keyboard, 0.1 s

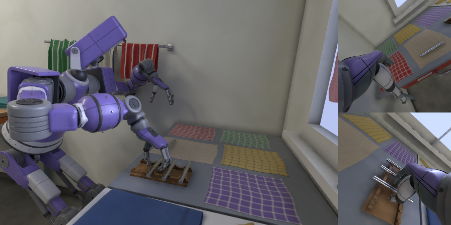R -26 345 718, 0 100 0, 96 0 -28, 34, tips 15 22 124, 21 71 125, 4 71 125, -13 72 121. L -33 204 1221, 0 100 0, -96 0 27, 96, tips 15 12 123, 21 -106 124, 4 -106 125, -13 -107 122. Base. Camera 1157, 1 21 98, 100 -6 0

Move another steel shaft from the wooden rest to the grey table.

R> f1 x1
